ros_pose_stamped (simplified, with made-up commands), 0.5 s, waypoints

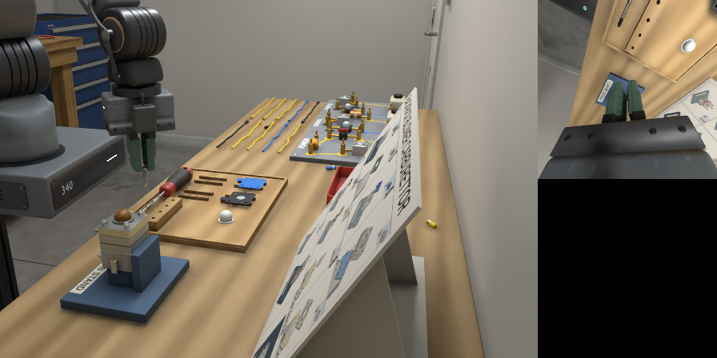R 374 -137 961, 0 0 -100, 81 59 0, 8. Base. Camera 707 -832 1221, -18 92 -36, 98 20 1
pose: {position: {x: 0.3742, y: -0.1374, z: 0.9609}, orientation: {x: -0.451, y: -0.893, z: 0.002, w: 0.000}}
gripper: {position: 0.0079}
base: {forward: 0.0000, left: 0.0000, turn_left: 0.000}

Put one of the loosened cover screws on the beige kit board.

pose: {position: {x: 0.3670, y: -0.0467, z: 0.9044}, orientation: {x: -0.451, y: -0.892, z: 0.000, w: 0.001}}
gripper: {position: 0.0056}
